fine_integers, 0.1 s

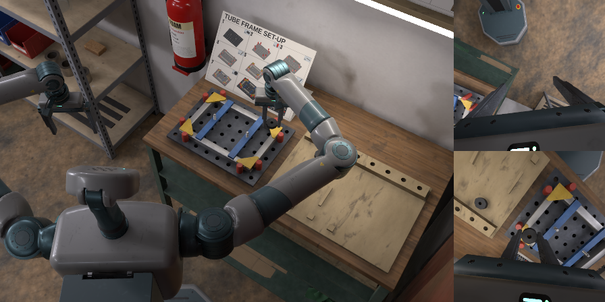R 607 -440 139, 0 0 -100, 10 100 0, 40. L 525 236 237, 0 0 -100, 0 100 0, 128. Base. Camera -451 -288 1510, 57 1 -82, -2 -100 -2
60663,-44003,13884,-1518,-31365,9,4020,52489,23623,23714,11,-31390,-25,12800,0,0,0

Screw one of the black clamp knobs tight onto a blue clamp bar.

63708,-36075,13958,810,-31381,3,14,52463,23621,23735,9,-31406,0,12800,0,0,0
